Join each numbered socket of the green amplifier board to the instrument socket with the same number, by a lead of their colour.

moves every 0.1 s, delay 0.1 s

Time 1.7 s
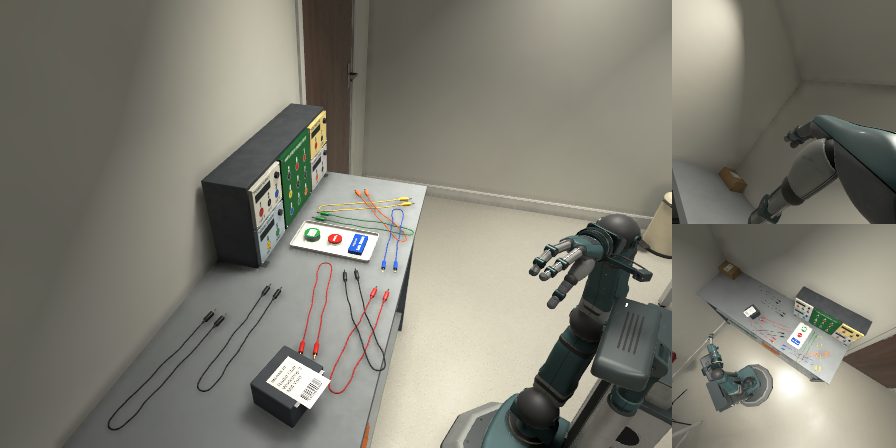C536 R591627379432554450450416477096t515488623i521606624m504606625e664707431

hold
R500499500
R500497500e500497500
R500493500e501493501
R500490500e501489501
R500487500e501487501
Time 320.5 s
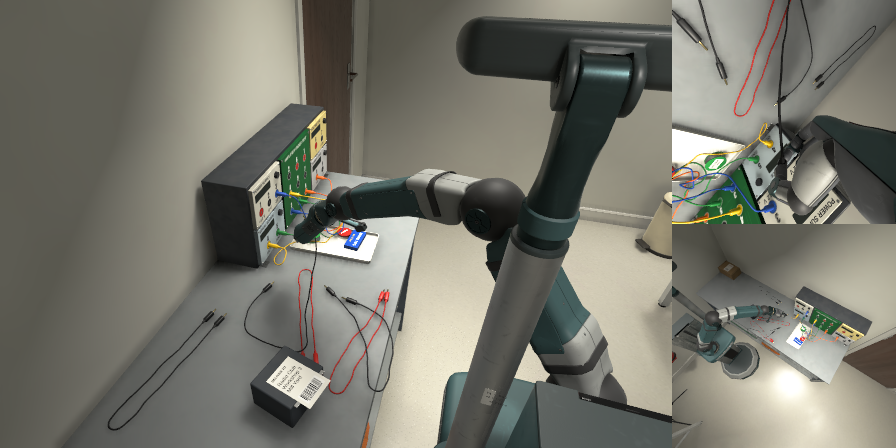C536 R482665483491541591427559466002t518534606i518557608m507545563e561590385

B571500503
B571500503
B571500503
B570500503
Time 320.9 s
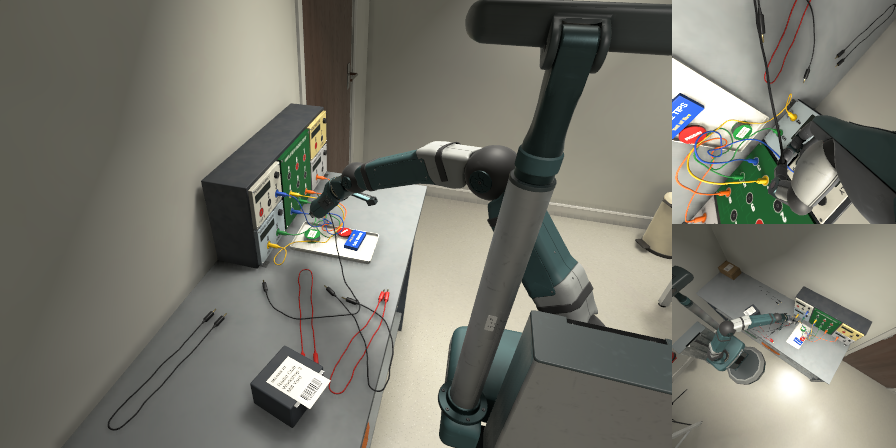C536 R490665512490541591427559466002t518534606i518557608m507545563e570590414

B569500503
B567500503
B563500503
B559500502
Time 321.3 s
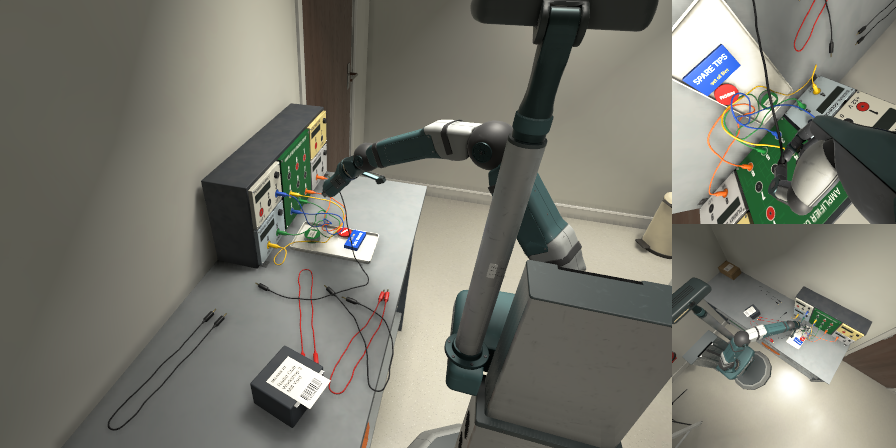C536 R498665540490541591427559465002t518534606i518557608m507545563e579590443

B555500502
B551500502
B545500502
B539500502
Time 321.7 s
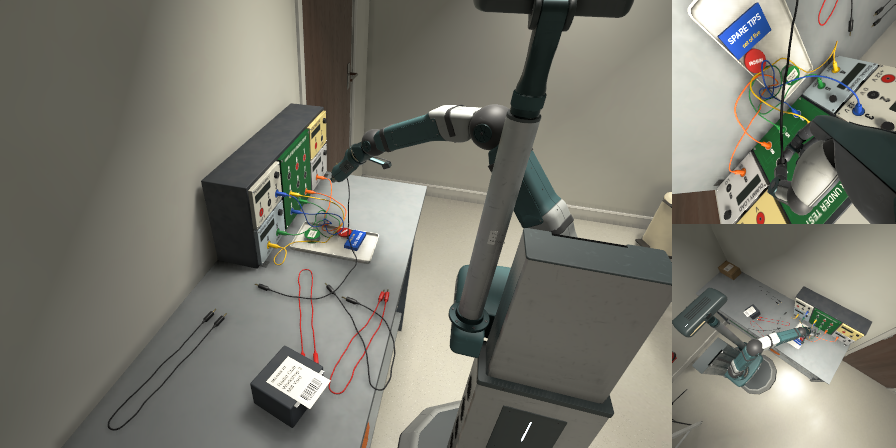C536 R504665562489541590427559465002t518534606i518557608m507545563e586590466

B532500501
B526500501
B519500501
B512500500
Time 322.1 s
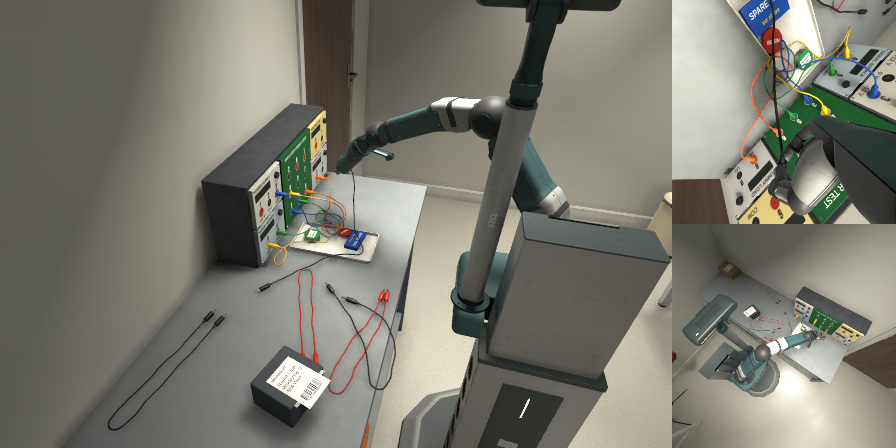C536 R507665574489541590427559464002t518534606i518557608m507545563e590590480

hold
hold
hold
hold
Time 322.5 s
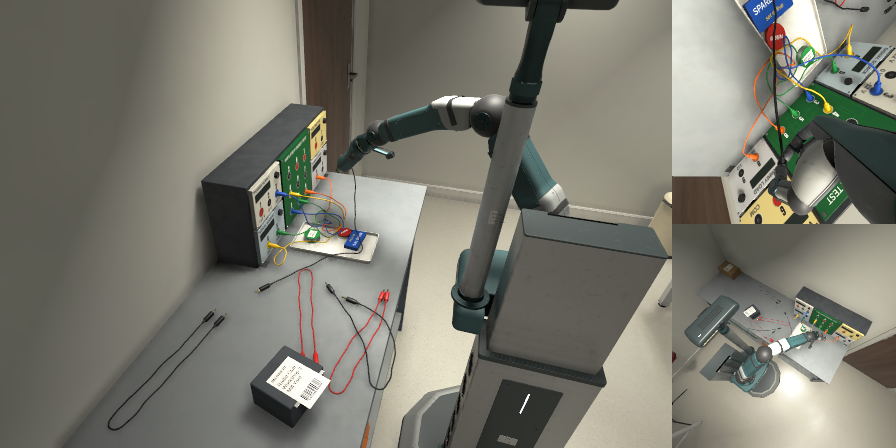C536 R507665576489541590427559464002t518534606i518557608m507545563e591590483

hold
R497503497502496497500 B500500500
R493507493504491493500
R488511489505486489500
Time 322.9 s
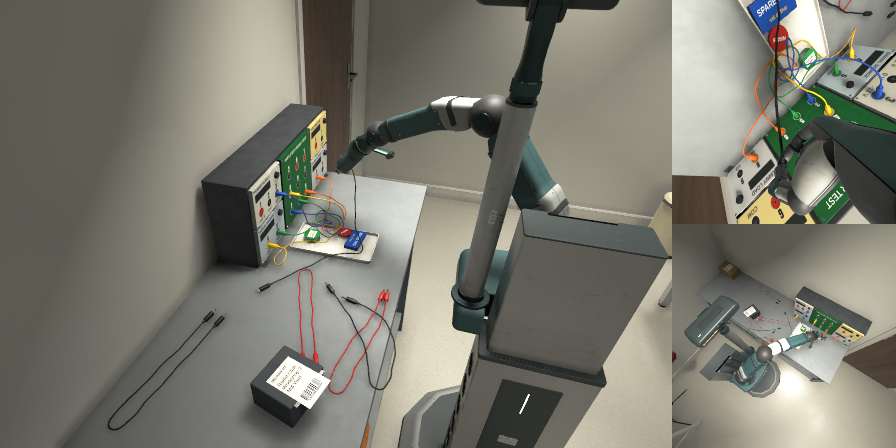C536 R507666575486540591431562462002t518534606i518557608m507545563e590590483

R484514486507482486500t499504498i501496498
R481517484509478484500i501495498
R479518483510475483500t500506497i501494497
R479519483509475483500
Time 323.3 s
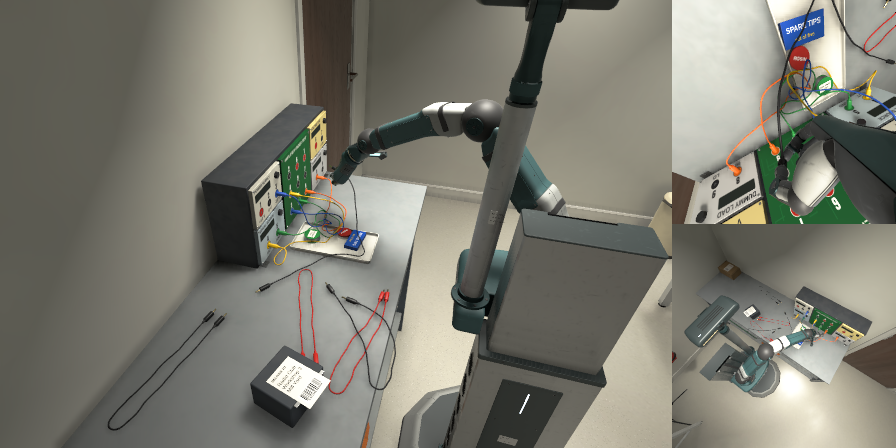C536 R498672569468534588459579454002t517534606i519557608m507545563e586593483

R478518485508476485500t501508496i502492496
R478517489507481489500i502491495
R477515494505485492500t501510495
R476512500502491495500t501508496i501492496
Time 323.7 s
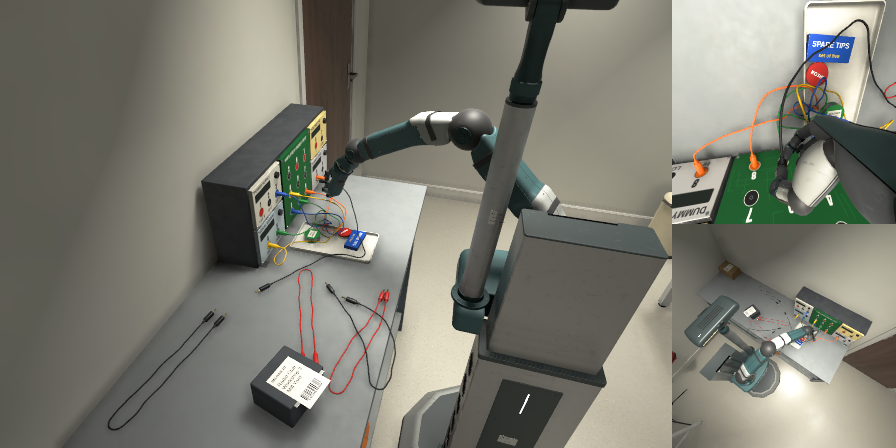C536 R488680563447533578491589456002t517534606i519557608m507545563e580598484

R476511504t501505497i500495497
R479509504t501504498i500496498
R485506503t501505498i500495498
R492503502
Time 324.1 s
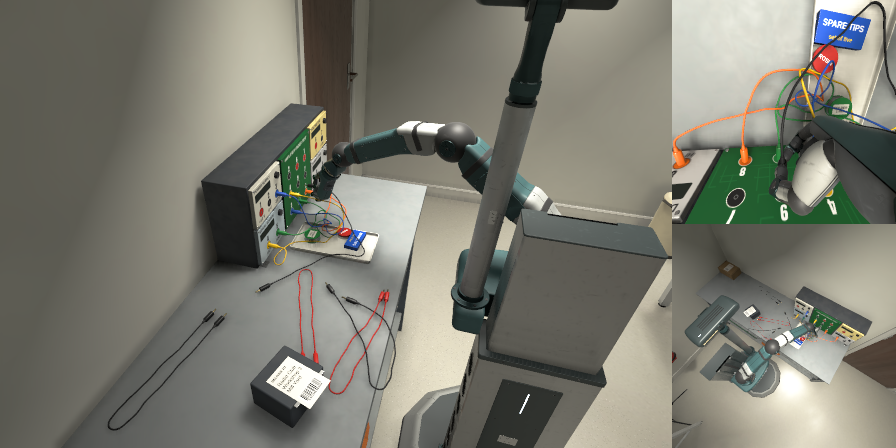C536 R478685564444535575497590456002t517534606i518557608m507545563e573608487

R497501500500500500500
hold
hold
hold
R499499501500501501500
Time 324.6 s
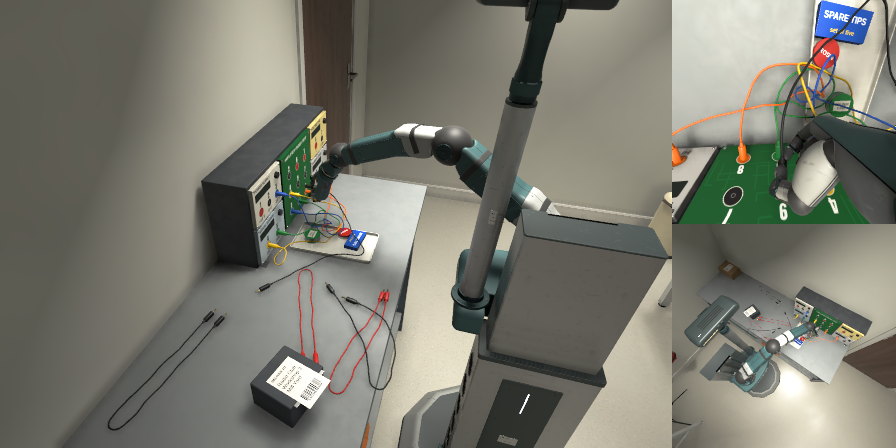C536 R477685564444535575497590456002t517534607i518557608m507545563e571610487

R497498502499503502500
R495498502
R494499502
R494500502
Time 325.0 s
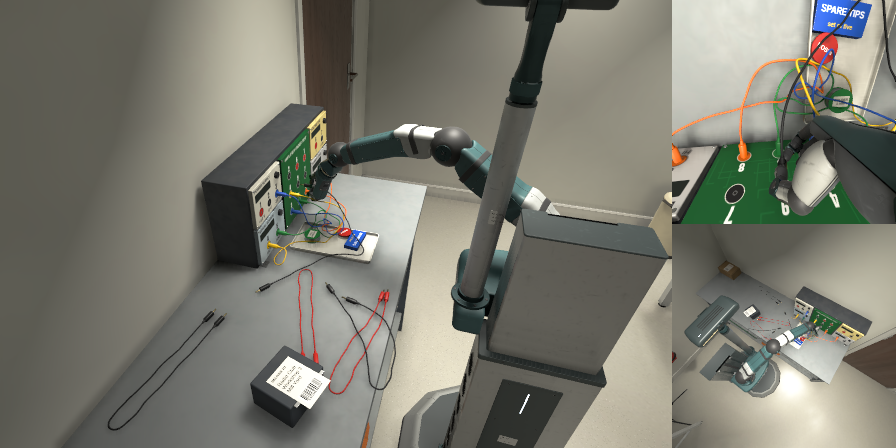C536 R475685565445535576494589455002t517534607i518557608m507545563e571611488

R495500501500500501500
R497500500
hold
hold
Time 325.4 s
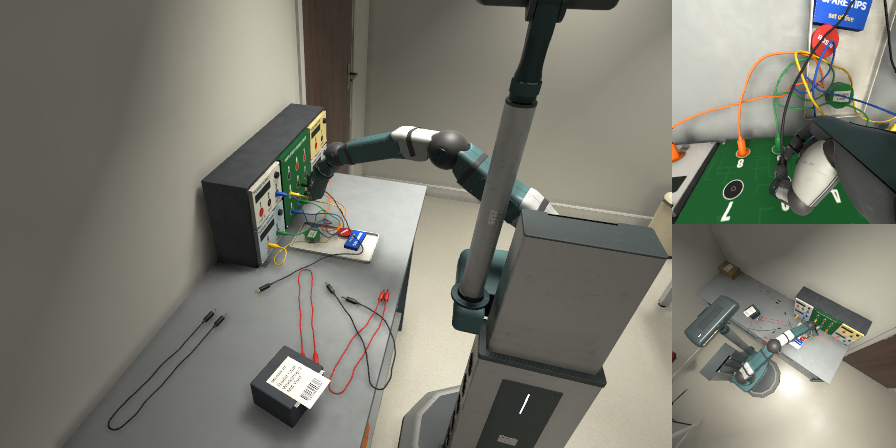C536 R473685566445534576493589455002t517534607i518557608m507545563e570613488

R497500501t501506497i501494497
R494500502t501508496i501492496
R493500503499500500500t502509495i502491495
R493499503t501511494i502489494
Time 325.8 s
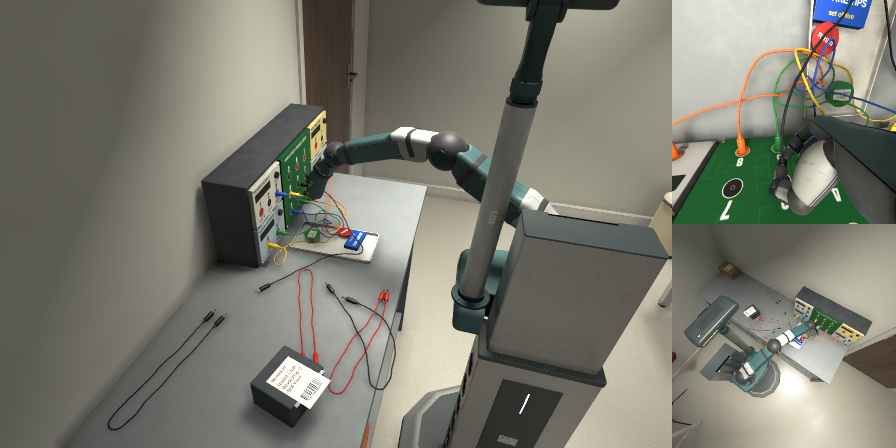C536 R472685566445534576493589455002t517534606i518557608m507545563e569615488

R495500501t501513493i502488493
R497500501t501514493i503486492
Rt501516492i503485491
R499499501500500500500t501518490i503483489
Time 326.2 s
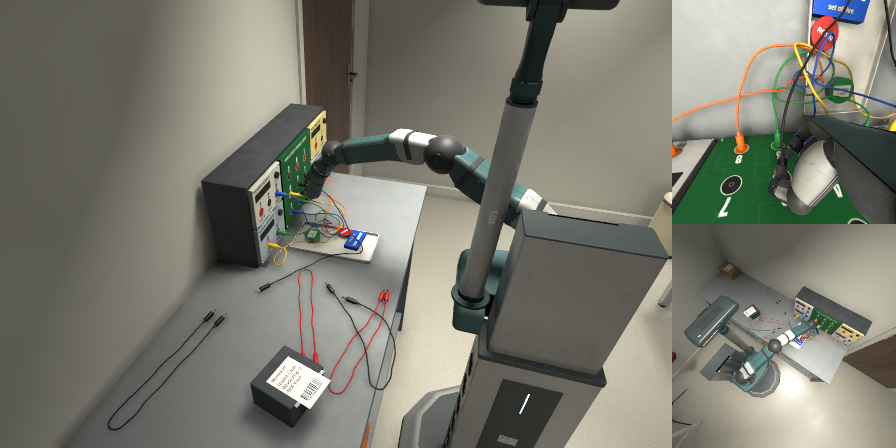C536 R471685566445535576494589455002t518534606i518557608m507545563e568617489

Rt501517491i503484490
R499500501t501516492i503485491
Rt501515492i502486491
Rt500510495i501491494m500499502
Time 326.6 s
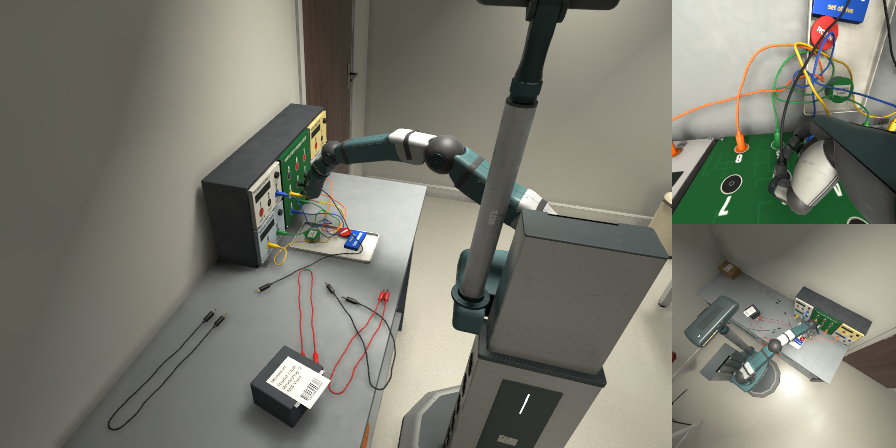C536 R471685566445535576493589454002t519534606i519557608m507545563e568617489

Rt499502499i500500498m500499506
Rt499496500i499506499m500497509
Rt499495501i499507500m500499508
Rt499494501i499507501m500499504
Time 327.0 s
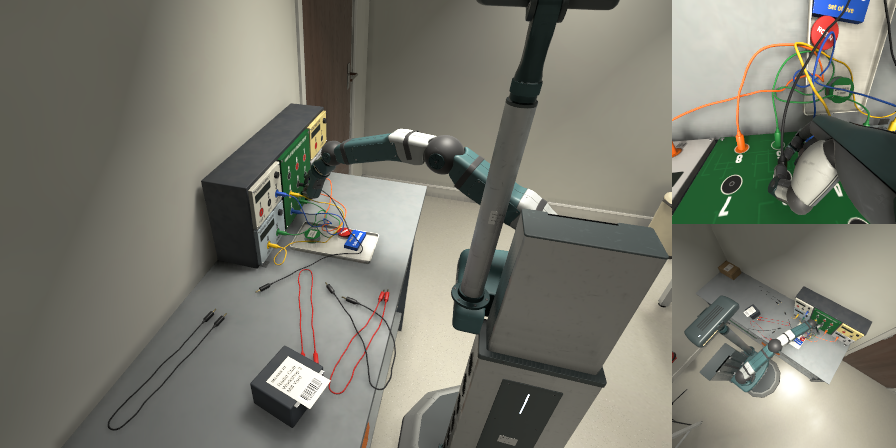C536 R470685567445535576493589454002t518534606i518559607m507543568e568617489

Rt500497500i500503500m499502504
Rt500499500
Rt500501500i500499500
R503500500t500501500
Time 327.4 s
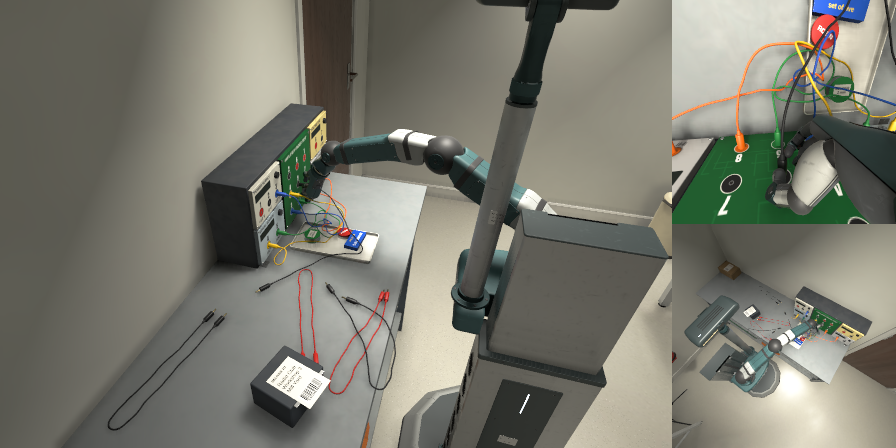C536 R470685567445535576494589455010t518529607i518565607m506544574e568618489

R506500499
R508500498
R508500497
R507500498
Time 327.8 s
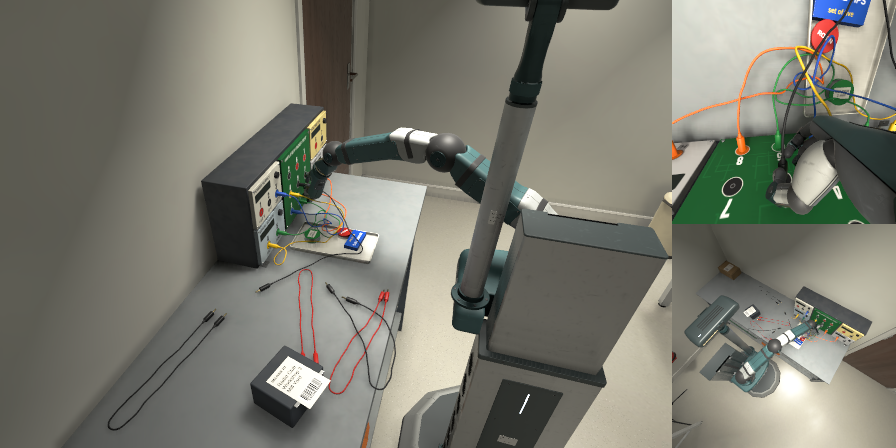C536 R472685566445535576494589455010t518530607i518565608m506544575e569615488

R505499499501500500500
Rm500500499
R501500500
R500500500500500500500
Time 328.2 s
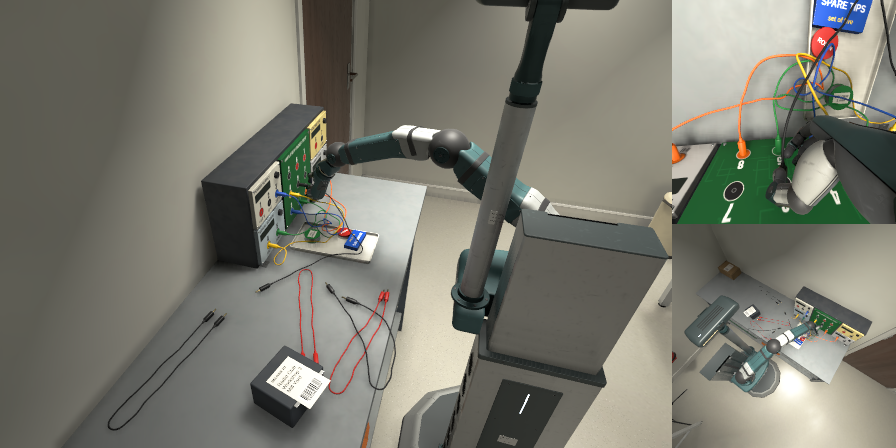C536 R474685565445534576494589455009t518530607i518565608m506544575e570613488

Rt500505500i501495500
hold
Ri501495500
Ri500495500
Ri500495500
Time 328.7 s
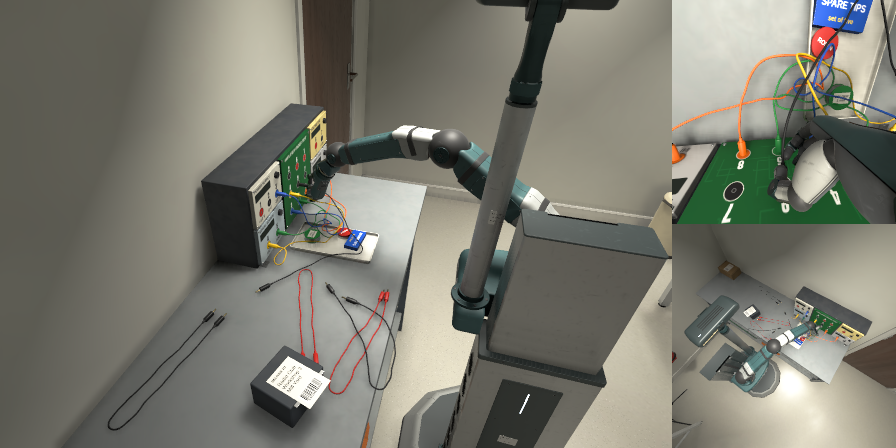C536 R474685565445534576494589455003t518534607i519560608m506544574e570613488

Rt500497500i500495500
Rt500496500i501495500
Ri501495500
Rt500500499i500499499
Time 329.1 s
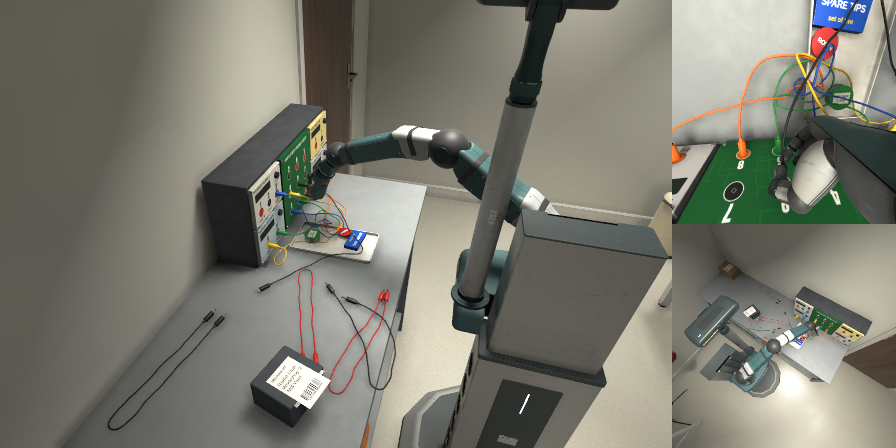C536 R474685565445534576494589455001t518533607i519555608m506544574e570613488

Rt500506498i500496497m500500499
Rt501511496i501493495m500500497
Rt501512495i502490494
Rt501511495i502490494m500500497
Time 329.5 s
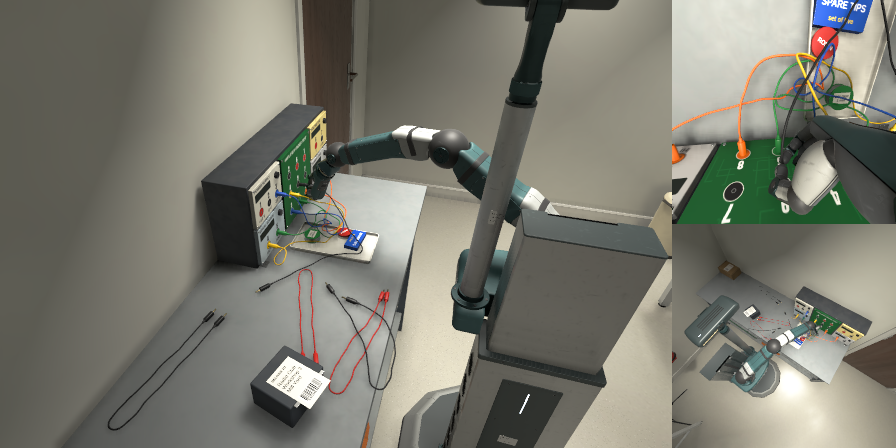C536 R474685565445534576494589455000t518535606i519553608m506544573e570613488

Ri502489493m500500497
Rm500500497
R499500501t501511494m500500497
R497500501i501488492m500500497
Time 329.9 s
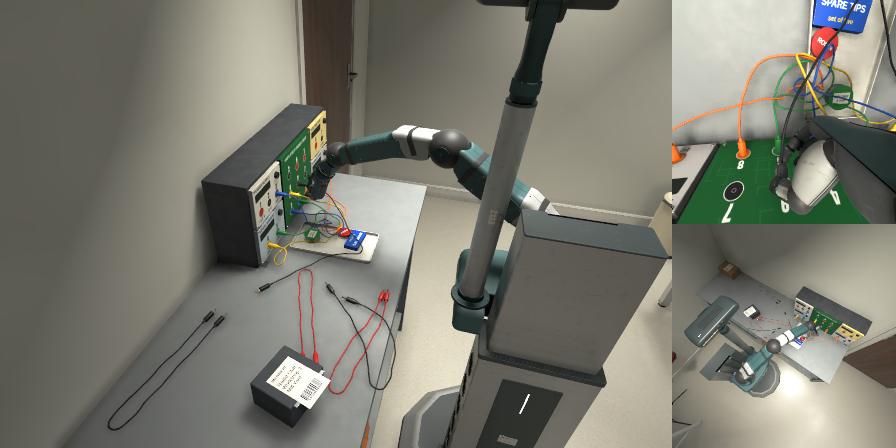C536 R474685565445534576494589455000t518536606i520553608m506544569e570613488

R494500502
R491500503i501488493m500500497
R490500503
R490500503500500500500
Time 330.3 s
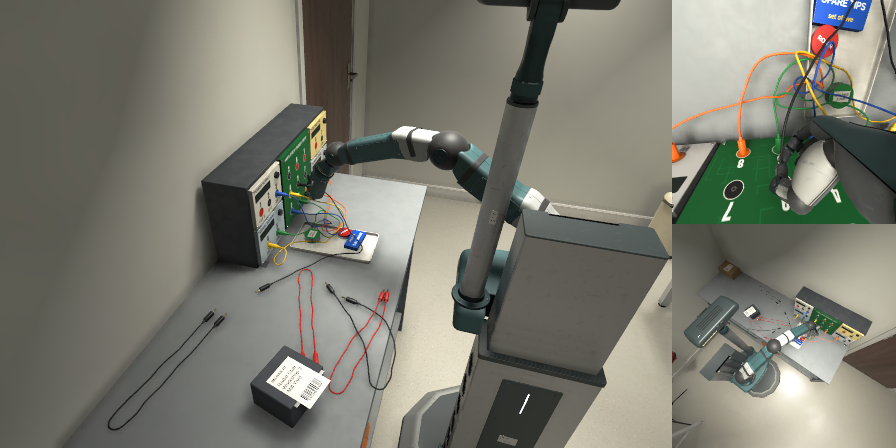C536 R473685566445535576494589455000t518536605i520553608m506544566e569614488

R491499504m500501498
R490499503
hold
R490499503
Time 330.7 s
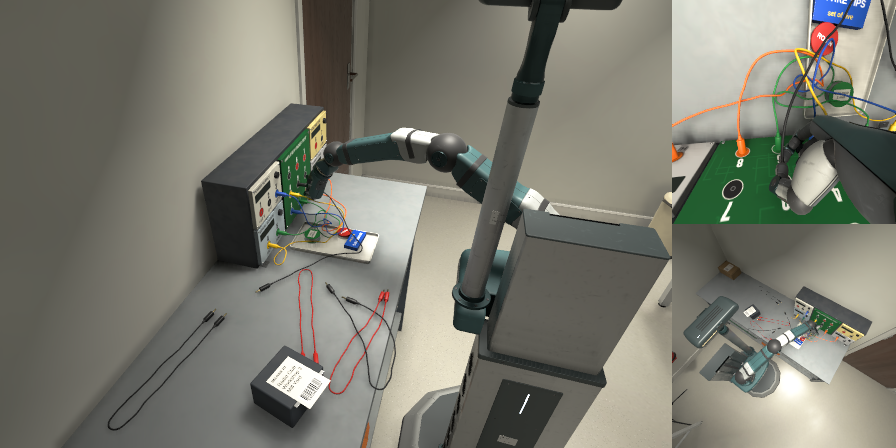C536 R473685566446535576494589454000t518536605i520553608m506545563e569616489

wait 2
R492499503t500509497i501490494m500500501
R494499502t500503499i500498497m500499505
R496499502500500500500t499496502i499507499m500499509
R498500501t499493503i498511500m500500508
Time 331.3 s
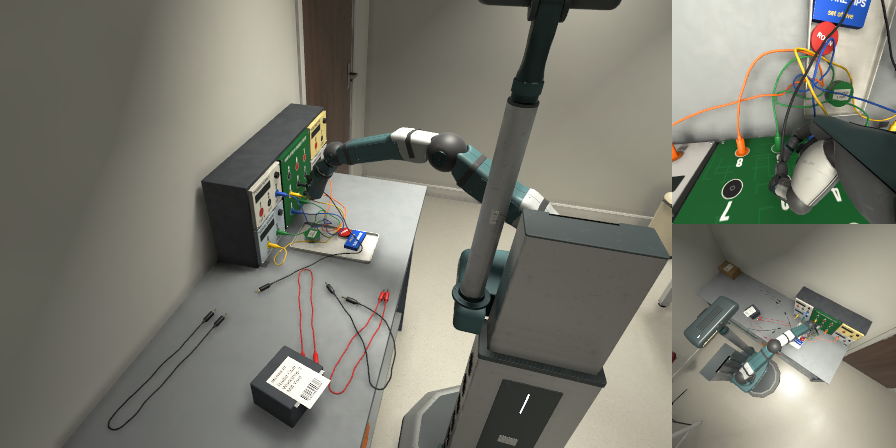C536 R472685566445535576493589455000t519536604i521553608m506545564e569615488

R501500501t498491504i498512501m500500506
R504499500t497492503i498508501m500500504
R508495496t496493502i498502500
R513491492t499499500i500499500
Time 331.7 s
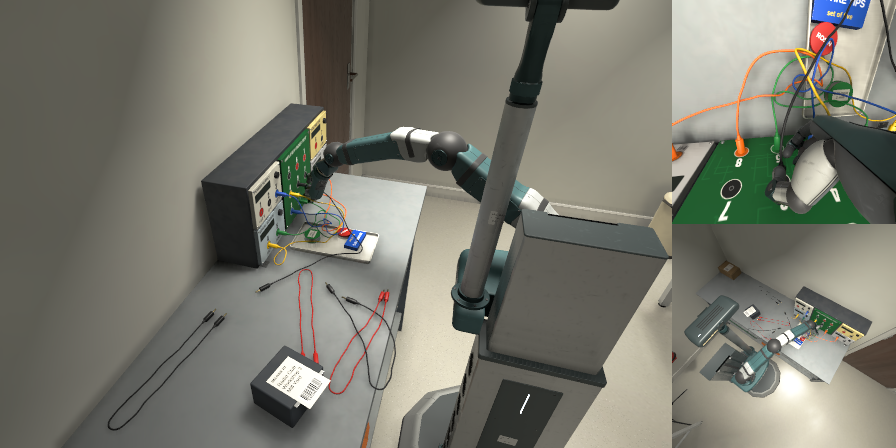C536 R473685565445535576493589455010t518529607i518565608m506544573e569614488

R519485490t500501499i500499500
R523482489499502500500t501501499i500501500
R526483479497505502500i500501500
R527487467494508505500
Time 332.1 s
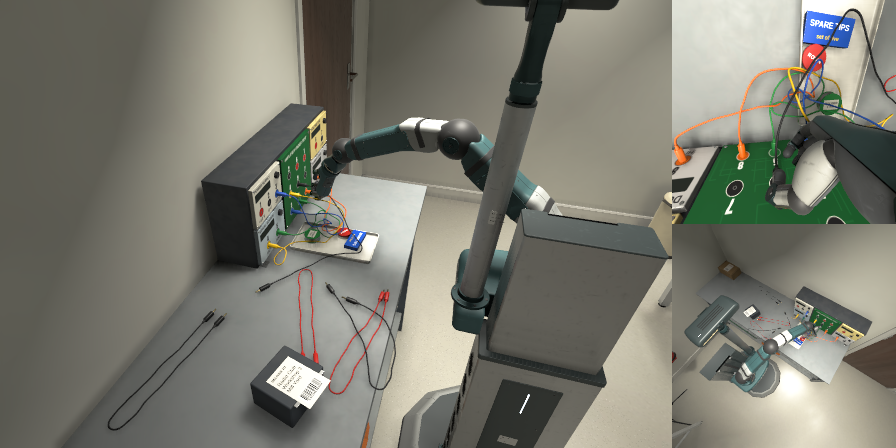C536 R480679561446535577493589455011t517528607i518565608m506544574e575603484

R520496457490514509500
R509505454486518512500
R500508459484521513500
R495507465482523514500
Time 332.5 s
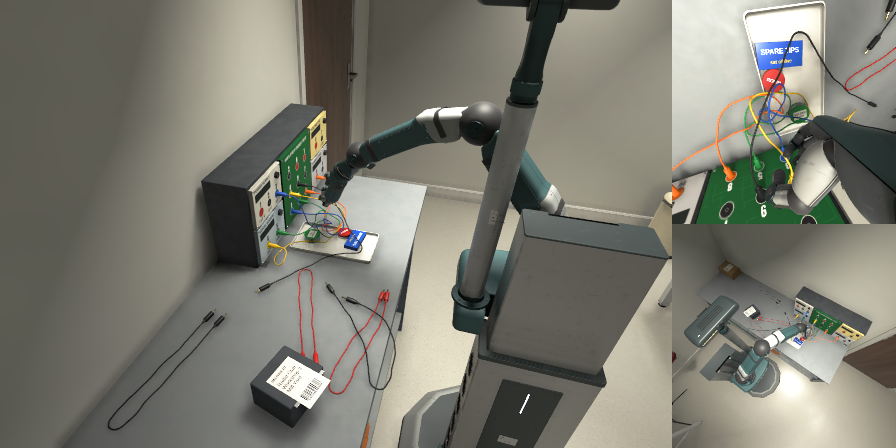C536 R489677545457539581472580446012t518528606i518566608m506544574e583591475

R493506469482523515500
R491505471481523514500
R490505473480523514500
R491505475480523514500
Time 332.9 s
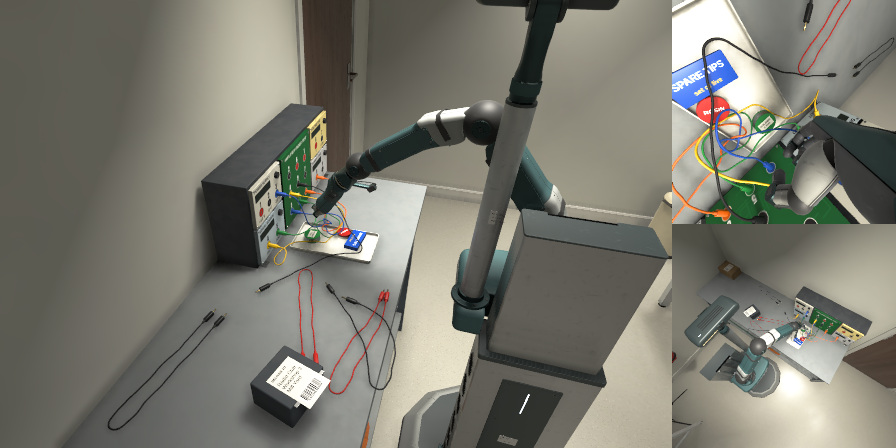C536 R487681531475554580437554444012t518528606i518566608m506544574e583589470

R491504476480523514500
R491503477480522513500
R491504477480522513500
R491504478479522513500
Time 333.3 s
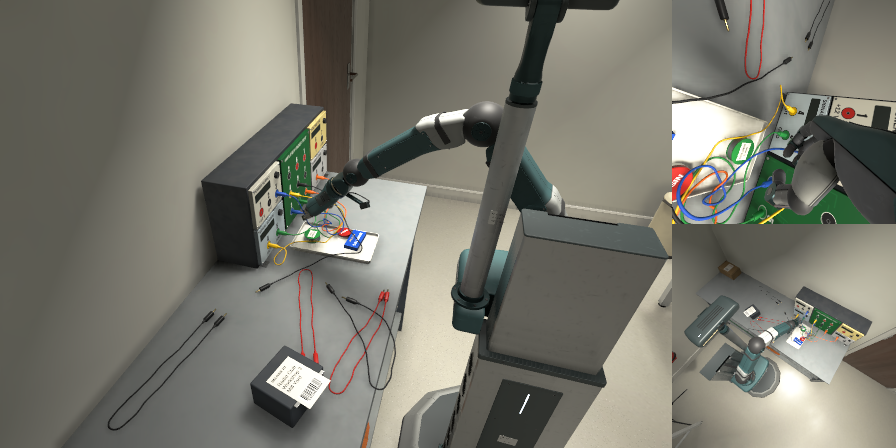C536 R484683520488573567412523459012t518528606i518566608m506544574e582589468

R491504479479522513500
R491504480479522513500
R491504480478522513500
R492505480478521513500
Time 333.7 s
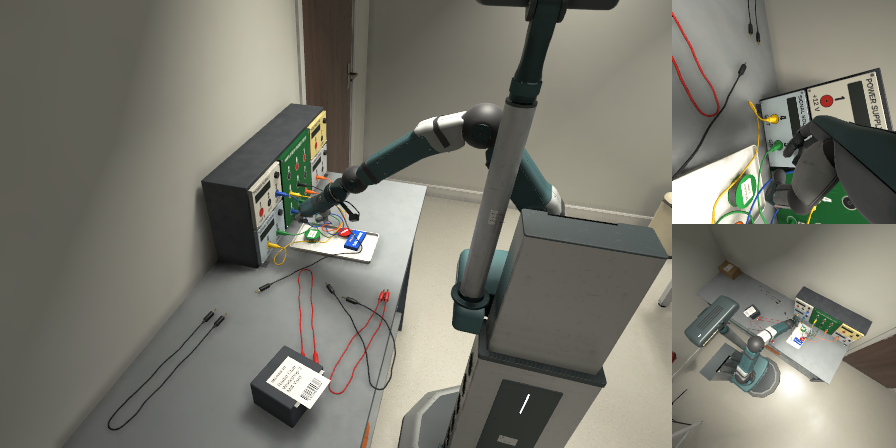C536 R480686511491589544401495488012t518528606i518566608m506544574e581589466

R492506480478520513500
R491505480477520513500
R491505480476520513500
R491506480476519513500
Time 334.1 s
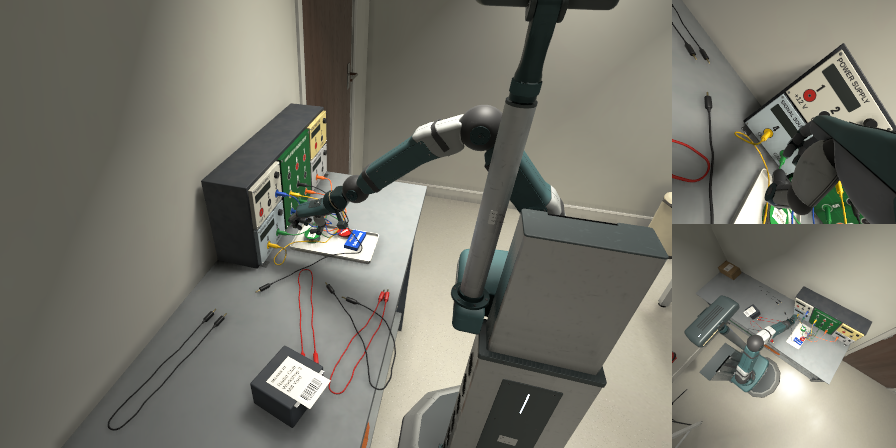C536 R476688501482597516405478524012t518528606i518566608m506544574e579589464

R490507479476518512500
R488508478475518512500
R486508478474518512500
R484509476474517512500
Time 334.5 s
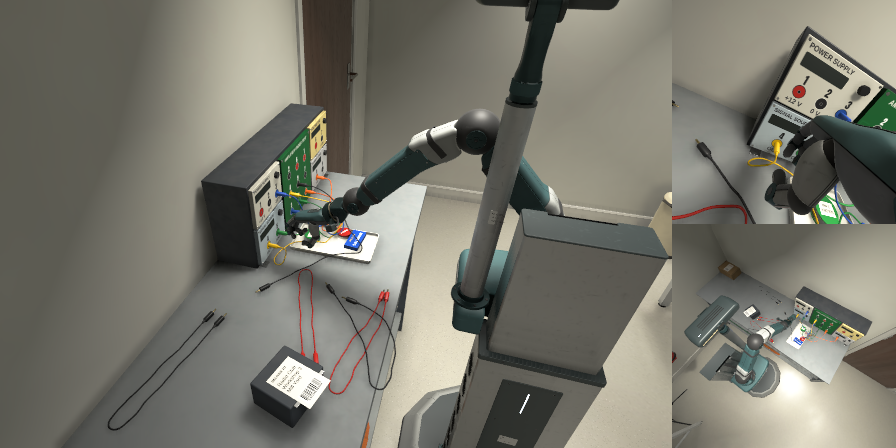C536 R471691491464593488422477558012t518528606i518566608m506544574e576591463

R476510473475514511500
R469512470476512510500
R469517473480509508500
R474520479486506506500
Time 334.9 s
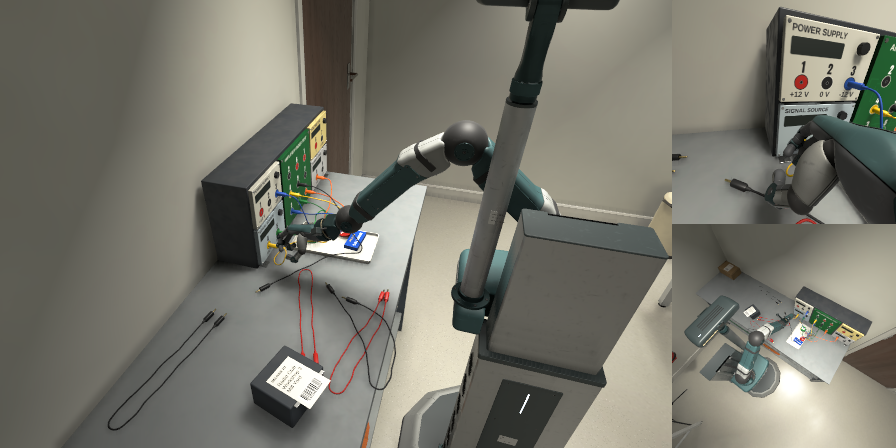C536 R459695479445576466440492579012t518528606i518566608m506544574e569598460

R485521488492503504500
R495519496
R500511500
hold
